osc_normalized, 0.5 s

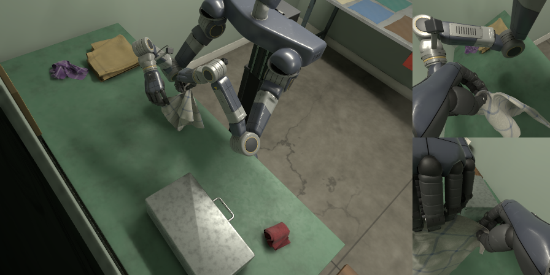R 448 -54 1101, -19 37 -91, 55 81 21, 0, tips 14 49 120, 21 55 126, 4 54 125, -12 49 122, -27 51 109. L 353 -34 1142, 1 -10 -99, -15 98 -11, 0, tips 15 -48 121, 21 -59 126, 5 -57 125, -13 -53 122, -27 -54 109. Base. Camera 936 664 2041, -43 -40 -80, -77 63 10

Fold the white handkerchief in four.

[-0.047, -0.001, 0.098, -0.144, -0.203, 0.335, 1.00, 0.000, 0.000, 0.000, 0.000, 0.000, 0.000, 0.000, 0.000, 0.000, 0.000, 0.000, 0.000, 0.000, 0.000, 0.000, -0.101, -0.043, -0.002, 0.014, 0.001, -0.101, 1.00, 0.000, 0.000, 0.000, 0.000, 0.000, 0.000, 0.000, 0.000, 0.000, 0.000, 0.000, 0.000, 0.000, 0.000, 0.000, 0.000, 0.000, 0.000]
